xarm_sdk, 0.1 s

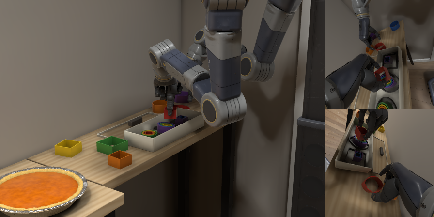R 494 -225 57, 0 0 -100, 42 91 0, 41, tips 15 8 124, 15 85 125, 7 43 74, -10 40 66, -21 39 60. L 411 -42 87, 0 0 -100, -51 86 0, 22, tips 15 -22 124, 15 -72 126, 7 -45 62, -10 -42 56, -22 -42 51. Base. Camera -519 1290 611, 56 -77 -31, -81 -58 -1
right.set_servo_cartesian([494.1, -224.6, 56.7, -179.9, 0.2, 154.9])
right.set_gripper_position(362)
right.move_thumb(14.7, 8.2, 124.3)
right.move_index(15.1, 85.2, 125.5)
right.move_middle(6.5, 43.0, 74.1)
right.move_ring(-9.9, 39.8, 66.0)
right.move_little(-21.0, 39.2, 59.6)
left.set_servo_cartesian([411.4, -42.1, 87.0, 179.7, 0.1, -149.1])
left.set_gripper_position(191)
left.move_thumb(14.8, -21.7, 124.2)
left.move_index(14.8, -71.7, 125.6)
left.move_middle(6.7, -44.9, 62.5)
left.move_ring(-10.4, -42.1, 56.1)
left.move_little(-22.0, -41.9, 50.7)
base.move(0.0, 0.0, 0.0)

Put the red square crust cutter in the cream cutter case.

right.set_servo_cartesian([494.3, -223.8, 56.9, -180.0, 0.1, 155.0])
right.set_gripper_position(361)
right.move_thumb(14.8, 7.8, 124.3)
right.move_index(15.1, 85.0, 125.5)
right.move_middle(6.5, 43.6, 73.5)
right.move_little(-21.2, 39.2, 59.1)
left.set_servo_cartesian([413.7, -70.5, 87.6, 180.1, -0.3, -158.3])
left.set_gripper_position(57)
left.move_thumb(15.4, -33.3, 122.1)
left.move_index(16.2, -60.6, 123.5)
left.move_middle(6.7, -44.9, 62.4)
left.move_ring(-10.6, -42.3, 56.0)
left.move_little(-21.6, -41.9, 50.6)
